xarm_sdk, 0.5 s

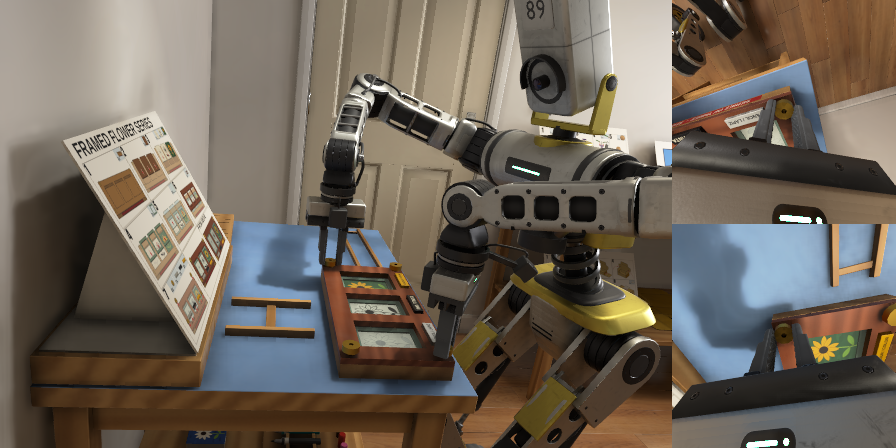R 436 -134 51, 0 0 -100, -98 20 0, 23. L 384 211 52, 1 0 -100, 72 69 0, 23. Base. Camera 783 739 403, -36 -89 -28, -93 34 10
right.set_servo_cartesian([435.8, -133.8, 51.5, -179.9, 0.1, -101.8])
right.set_gripper_position(177)
left.set_servo_cartesian([383.7, 211.4, 51.9, 179.8, 0.2, 133.9])
left.set_gripper_position(176)
base.move(0.0, 0.0, 0.0)

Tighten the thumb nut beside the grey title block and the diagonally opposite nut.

right.set_gripper_position(292)
left.set_gripper_position(292)
base.move(0.1, 0.0, 0.0)
